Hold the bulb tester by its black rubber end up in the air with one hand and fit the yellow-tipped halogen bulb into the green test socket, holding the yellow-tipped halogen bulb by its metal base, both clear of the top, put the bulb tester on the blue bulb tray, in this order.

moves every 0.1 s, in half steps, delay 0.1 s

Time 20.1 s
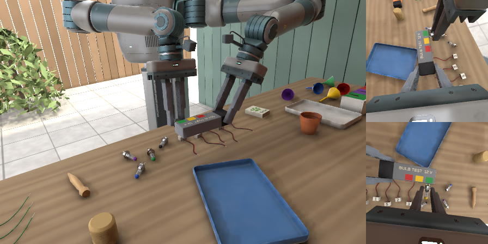C525 R493578413502598479414491450023e419503472 L525578417456586476453500588048e611507496

R502498496497504500500 L490498516503510500500
R502496496497488500500 L493498508503520503500
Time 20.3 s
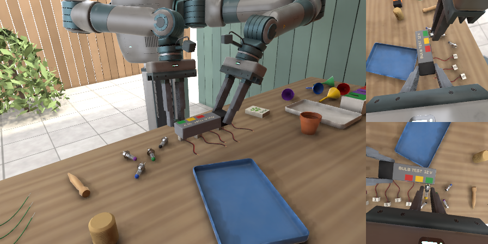C525 R493578413501598479412491454023e420503472 L524578418457587475451501587048e611507496

R502496496497494497500 L493498511503516503500
R505498496497510497500 L488498517501506502500
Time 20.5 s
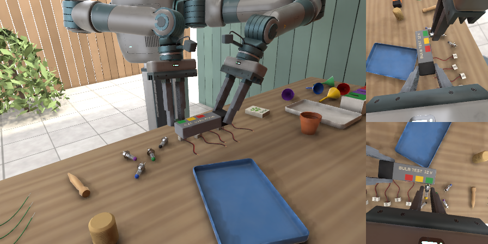C525 R493578413502598479414491451023e419503472 L525578417456587477453500588048e611507496

R503498497497504497500 L490498516500510500500
R500496497496490498500 L493496508501518502500
